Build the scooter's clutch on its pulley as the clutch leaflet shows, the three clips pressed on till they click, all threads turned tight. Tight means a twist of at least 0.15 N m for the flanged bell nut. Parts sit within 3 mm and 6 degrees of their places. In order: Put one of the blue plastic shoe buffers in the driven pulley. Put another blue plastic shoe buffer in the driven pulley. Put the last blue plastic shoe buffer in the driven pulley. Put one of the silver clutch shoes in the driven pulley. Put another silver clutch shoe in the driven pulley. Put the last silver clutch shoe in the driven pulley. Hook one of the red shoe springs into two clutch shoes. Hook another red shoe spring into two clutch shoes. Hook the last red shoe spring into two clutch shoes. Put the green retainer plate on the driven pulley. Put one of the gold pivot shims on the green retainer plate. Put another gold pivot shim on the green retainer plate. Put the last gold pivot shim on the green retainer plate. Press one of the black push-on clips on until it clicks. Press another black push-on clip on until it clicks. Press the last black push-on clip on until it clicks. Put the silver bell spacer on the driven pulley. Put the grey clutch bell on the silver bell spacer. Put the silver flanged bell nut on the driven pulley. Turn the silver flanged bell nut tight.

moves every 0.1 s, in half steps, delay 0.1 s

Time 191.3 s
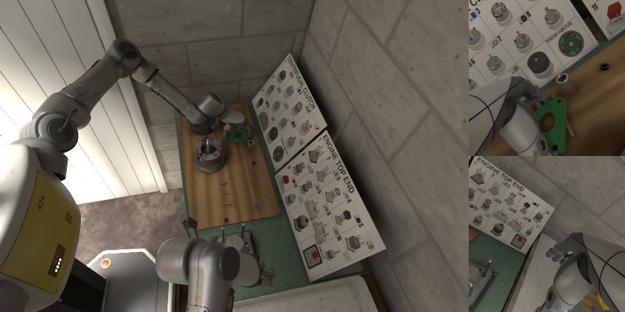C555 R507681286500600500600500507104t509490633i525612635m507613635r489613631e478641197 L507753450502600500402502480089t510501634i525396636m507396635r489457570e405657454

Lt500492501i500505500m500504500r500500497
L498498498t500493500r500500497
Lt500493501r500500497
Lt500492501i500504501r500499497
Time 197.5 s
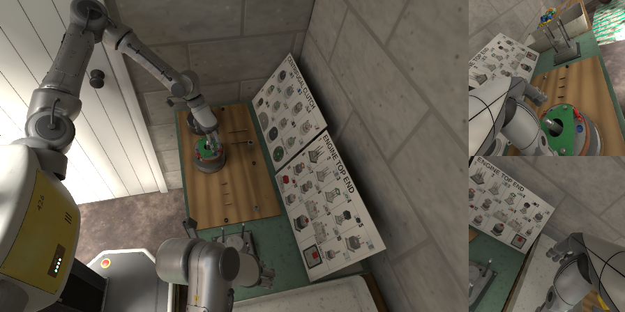C555 R507681286500600500600500507104t509490633i525612635m507613635r489613631e478641198 L476724422500600499433501574104t509509633i525389635m507389635r489457571e390624454

hold
hold
Lm500503500
Li497499500m498524497
Li494499499m498547481
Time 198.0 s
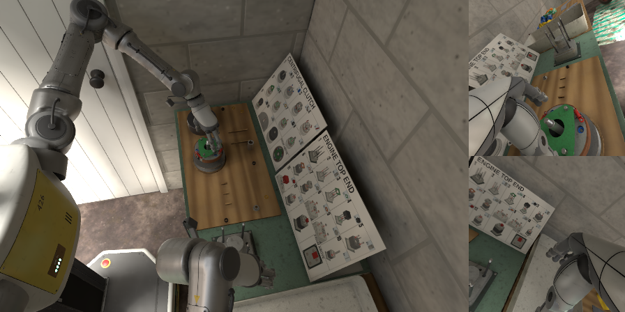C555 R507681286500600500600500507104t509490633i525612635m507613635r489613631e478641198 L476724422500600499433501575103t509509633i525389635m507391635r489457571e390624454

Lt500501500i492499499m500555456
Lm501538452
Lm502516466
hold
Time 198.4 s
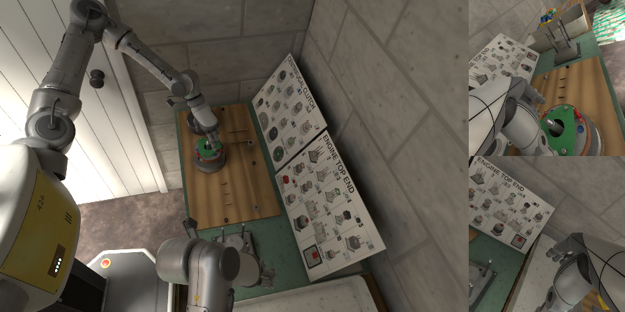C555 R507681286500600500600500507104t509490633i525612635m507613635r489613631e478641198 L476724422500600499433501574073t509510633i517390635m506451589r489457571e390624454

Lm500501495
Lt500497501i499500500
L501482506t501494501i500504501
L508462515500498500500t502491500i500507500
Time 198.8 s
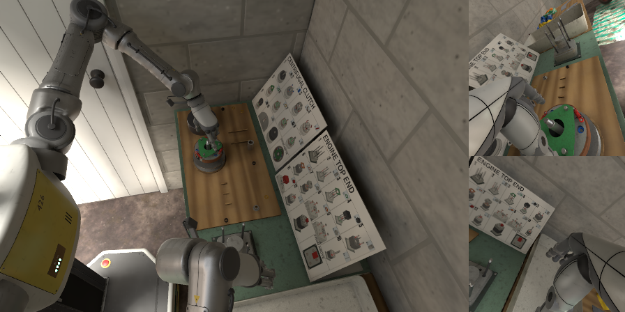C555 R507681286500600500600500507104t509490633i525612635m507613635r489613631e478641198 L476723422500600499433501574069t509507634i516391635m506453580r489457571e390624454

L518470534500488500500t502490500i500510500
L529496553498474502500t502490500i500510500
L535518566496460502500t502490498i500510498
L537524570496452502500t502490494i500510494
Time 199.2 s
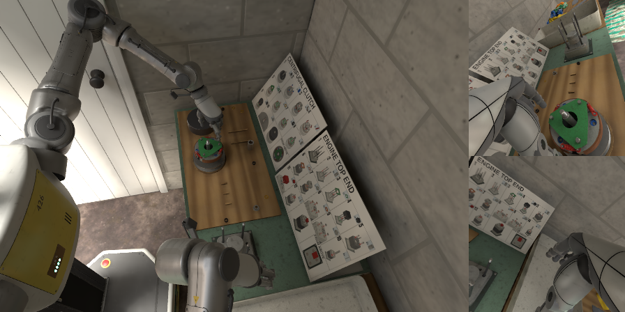C555 R507681286500600500600500507104t509490633i525612635m507613635r489613631e478641198 L482721432499600497422501563049t511494634i517405635m506453580r489457571e390624454

L537524570498444502500t503490491i500510491
L537522570498440500500t503490490i500509490e522510499
L535522566498436500500t502490494i500509494
L532520564498438500500t502491497i501510497
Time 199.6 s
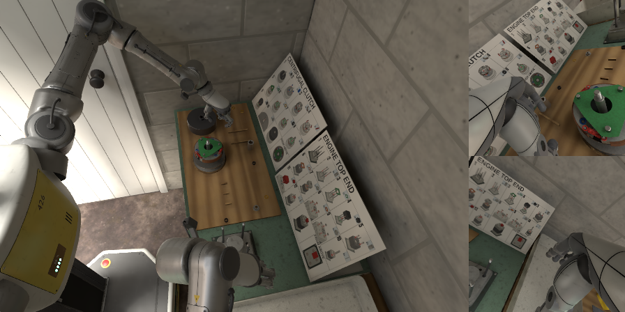C555 R507681286500600500600500507104t509490633i525612635m507613635r489613631e478641197 L489727447499600494403500526029t514481623i517418624m506453580r489457571e394626454

L532520560496438499500t501493499i501510499
L532522560496436497500i501505500e505552509
L532522560496434497500t500497500i500505500
L531524567496432497500t500497500i500503500
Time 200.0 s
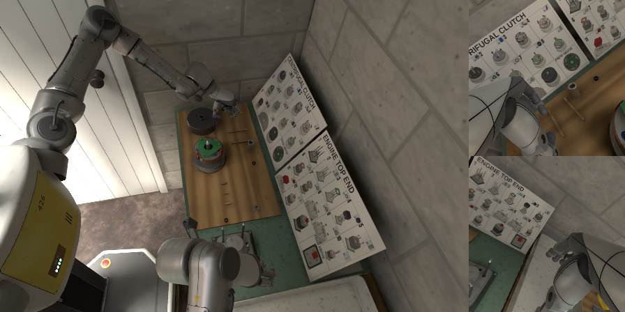C555 R507681286500600500600500507104t509490633i525612635m507613635r489613631e478641197 L496732459501600490402500482018t516474622i518427624m506453580r489457571e395634455

L535522568497432494500t500497500
L537522568498434496500t500499500
L537522568498438496500t500497499i501505498m500499499r500500499
L537522568499442496500t500498500i500501500m500499500r500500501
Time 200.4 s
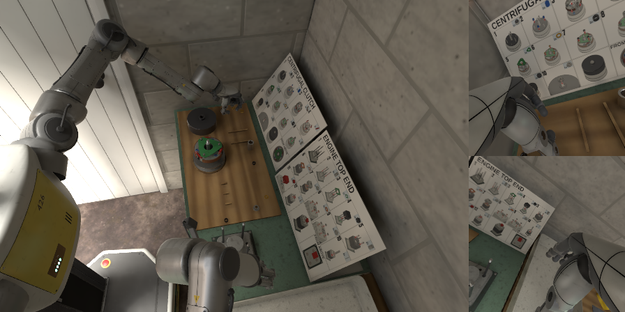C555 R507681286500600500600500507104t509490633i525612635m507613635r489613631e478641197 L504737474508599489420500440014t516472622i518429623m506453580r489457571e400645456

L535524568499450496500t500498500i500501500
L535526566499460496500i499498501m500500501
L532526560501470496500i500499500
L523530541502484498500
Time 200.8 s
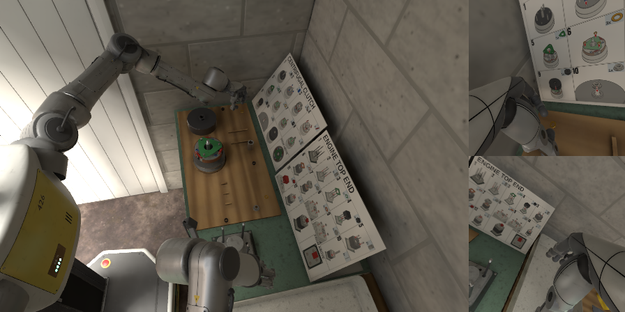C555 R507681286500600500600500507104t509490633i525612635m507613635r489613631e478641197 L511742488513599491440500420013t516470622i518429624m507453580r489457572e409655453

L513530523e532532486
L505518507
hold
hold
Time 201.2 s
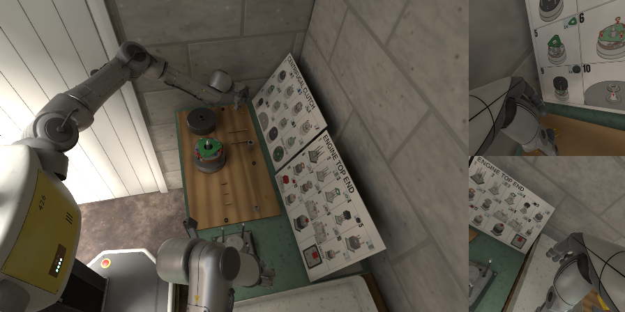C555 R507681286500600500600500507104t509490633i525612635m507613635r489613631e478641197 L513747491513599491442501418013t516470622i518429623m506453580r489457572e413659452

hold
hold
L498516496
L496532497502498500500
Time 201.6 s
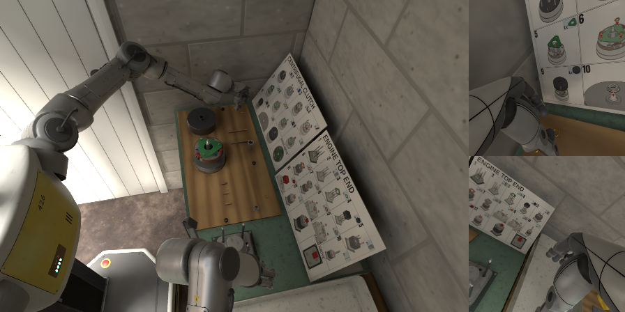C555 R507681286500600500600500507104t509490633i525612635m507613635r489613631e478641197 L513748491513599492442501418013t516470622i518429623m506453580r489457572e413660452

L496540497
L498532498
L500524498
L498516498
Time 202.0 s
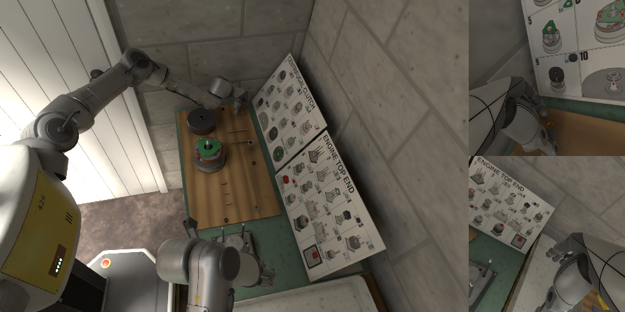C555 R507681286500600500600500507104t509490633i525612635m507613635r489613631e478641197 L513755491513599492443501418013t516470622i518429623m506453580r489457572e415665450

L496508497
hold
hold
Lt500497499i500503499m500500499r500500498
Lt500496500i500505499m500500496r500500497
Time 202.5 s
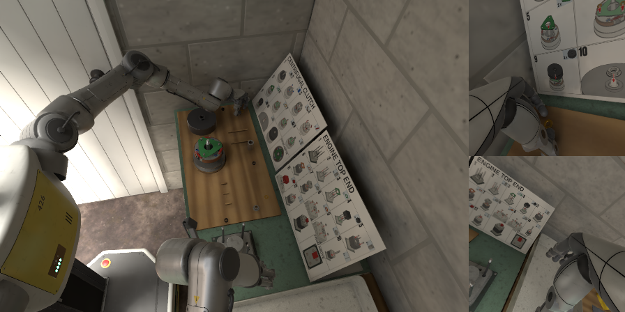C555 R507681286500600500600500507104t509490633i525612635m507613635r489613631e478641197 L513756491514599493443502418012t517469622i518429623m507453580r489456571e415666450

L498500498r500500497
Lt500497500m500500497r500500497
Lt500497500i500503500m500500497r500500497
Lt500497500m500500497r500500497
Lt500497500i500503500m500500497r500499497
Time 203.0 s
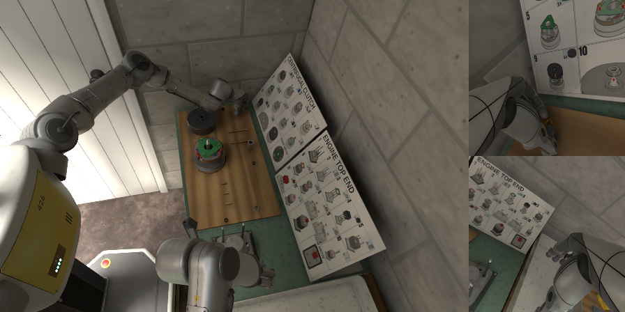C555 R507681286500600500600500507104t509490633i525612635m507613635r489613631e478641198 L513756491513599492443502418004t517464621i519434622m507453574r489456567e415666450

Lt500497500m500500497r500499497
Lt500497500i500503500m500500497r500499497
Lt500497500m500499498r500499498
Li500503499
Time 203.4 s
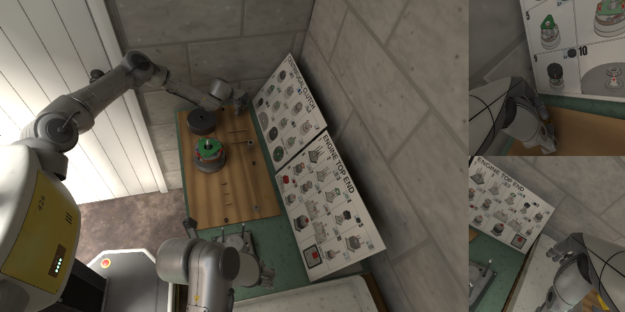C555 R507681286500600500600500507104t509490633i525612635m507613635r489613631e478641198 L513756491513599493443502418001t518462621i519437623m507453571r489455563e415666450

Lt500497499m500499499r500499499
Lt500496499
Lt500496499
Lt500496499
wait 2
Lt500497499
Lm500500501r500500501
L498492498t500498500i500502500
L498484496m500500502r500501502
L492462487
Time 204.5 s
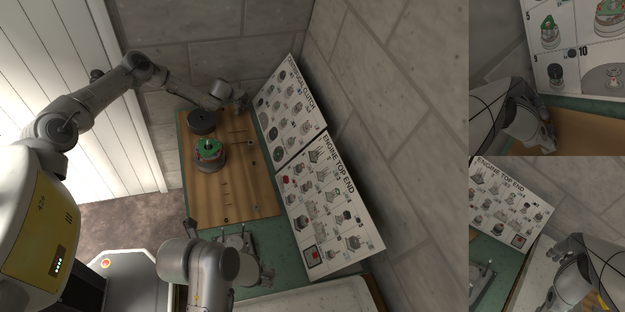C555 R507681286500600500600500507104t509490633i525612635m507613635r489613631e478641198 L513756491513599493443502418001t518462622i519437623m507452570r489454563e414665450

L483446474500504500500m500501502r500501502
L463440450500522500500i500503499m500501502
L449446428500542500500
L443456418498556500500t500498499e440428518
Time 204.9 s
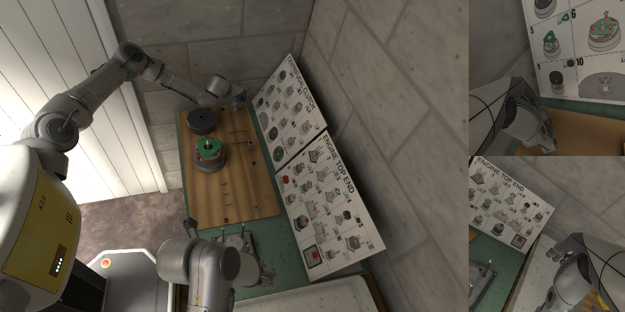C555 R507681286500600500600500507104t509490633i525612635m507613635r489613631e478641197 L508746484513599492435502424000t518462622i519437623m507453572r489455565e404655455

L443462418498564500500e453428510
L446466420498566500500e458432505
L446466420498566500500
L441466417496564501500
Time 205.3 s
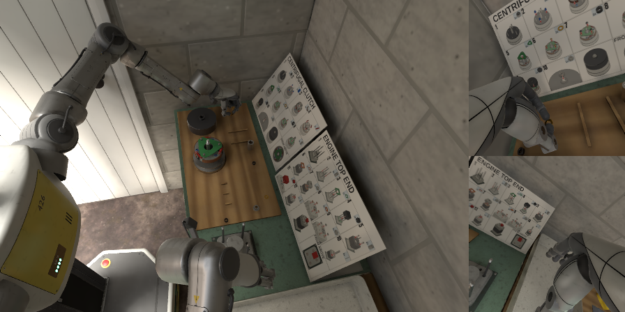C555 R507681286500600500600500507104t509490633i525612635m507613635r489613631e478642197 L498739468508599488409502458000t518462622i519437623m507453573r489455565e395641456

L439462413498558500500
L436462407498538500500
L433464404498520500500
L431466404
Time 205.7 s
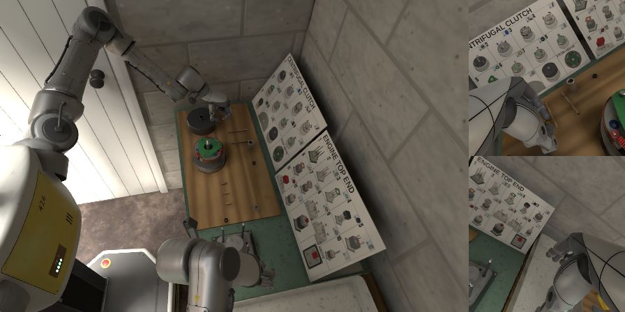C555 R507681286500600500600500507104t509490633i525612635m507613635r489613631e478642198 L486731451503599486401502490000t518462622i519437623m507453573r489455565e386629455

L434468408
L436478411
L446492420
L463514448
